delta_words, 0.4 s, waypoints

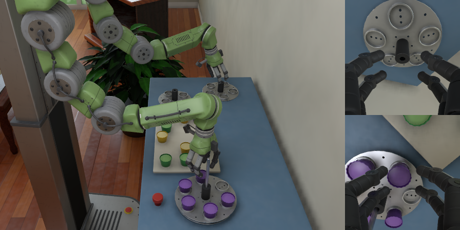R 104 838 874, 0 100 0, 71 0 71, 42, tips 19 -29 146, 18 29 146, -18 29 146, -18 -29 147. L 228 828 1498, 31 94 13, -38 0 92, 54, tips 19 35 147, 18 -35 147, -18 -34 147, -18 34 147. Base. Camera 919, 0 58 82, 100 0 0

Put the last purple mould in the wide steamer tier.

R right 3 up 16 away 154 ccw 8t500501500i500500500m500500500r500500500 L away 1 close 1t500500500i500500500m500500500r500500500 B500500500
